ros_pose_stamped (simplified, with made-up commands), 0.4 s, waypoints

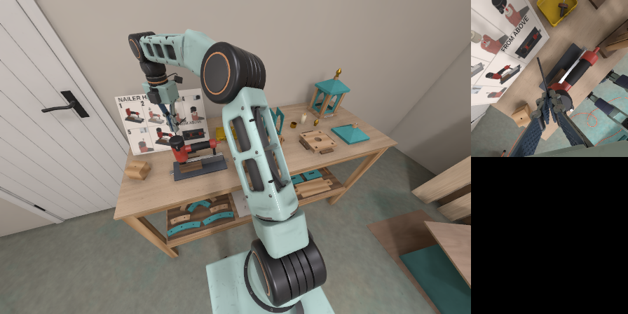R 592 196 230, 0 0 -100, -60 -80 0, 3. Base. Camera -3 111 618, 66 -20 -72, -30 -96 0
pose: {position: {x: 0.5923, y: 0.1961, z: 0.2297}, orientation: {x: 0.949, y: -0.315, z: 0.000, w: 0.001}}
gripper: {position: 0.0030}
base: {forward: 0.0000, left: 0.0000, turn_left: 0.000}

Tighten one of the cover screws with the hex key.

pose: {position: {x: 0.5930, y: 0.1989, z: 0.2279}, orientation: {x: 0.999, y: 0.047, z: 0.000, w: 0.001}}
gripper: {position: 0.0000}
base: {forward: 0.0000, left: 0.0001, turn_left: 0.000}
